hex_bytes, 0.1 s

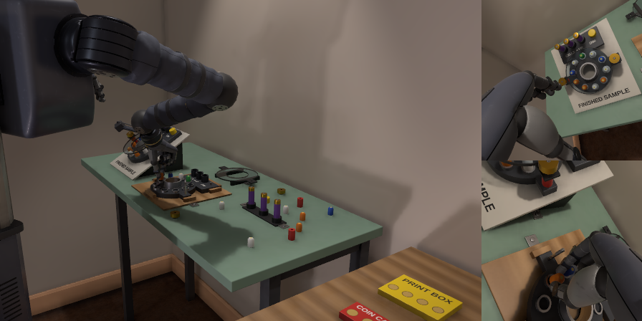R -259 474 1416, 0 100 0, 36 0 93, 3, tips 15 35 124, 16 61 125, 7 45 63, -10 43 56, -22 42 51. L -518 253 1527, 0 100 0, -66 1 -76, 96, tips 15 12 123, 21 -106 124, 4 -106 125, -13 -107 122, -28 -104 102. Base. Camera 526, 0 29 96, 100 -1 0

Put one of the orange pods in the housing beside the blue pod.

8037FE81E800800800FFF800800800800800800800800800800800800800800800800800800800800800000800800800800800800800800800800800800800800800800800800
